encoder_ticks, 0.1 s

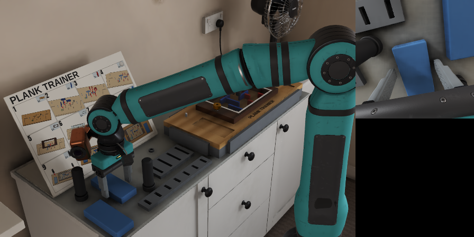R joints -55 -3 116 0 67 31, 367 439 37, 0 -1 -100, -41 91 -1, 74. Camera -563 661 792, 79 -35 -50, -42 -91 -3
1420,2012,3372,2044,2812,2399,74

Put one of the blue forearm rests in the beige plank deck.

1420,2013,3374,2044,2807,2399,74
